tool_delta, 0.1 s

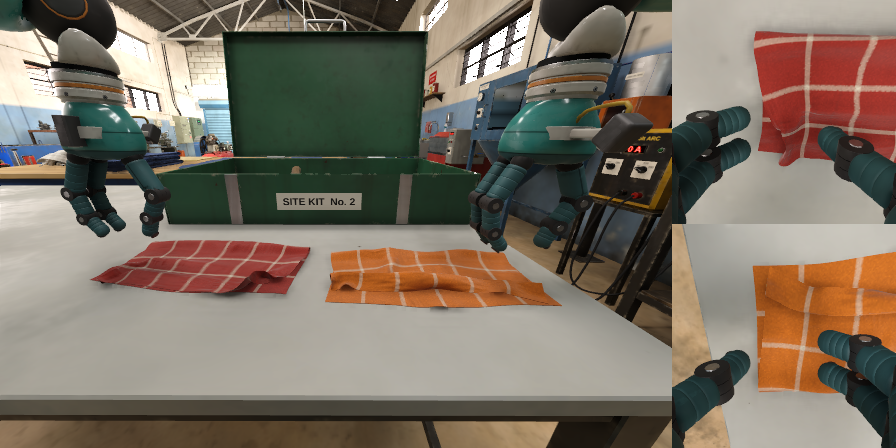R 223 113 271, -1 100 1, -100 -1 0, 43, tips 0 -31 146, 12 30 147, -12 30 147. L -282 112 307, -3 100 0, 99 3 -12, 43, tips 0 31 146, 12 -29 147, -12 -29 146. Base. Head 0 20. Camera 172, 0 34 94, 100 0 0

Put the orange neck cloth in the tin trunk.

R499501509499500502501t500499500i500500500m500500500 L501501509501500498501t500500500i500499500m500499500 E500500
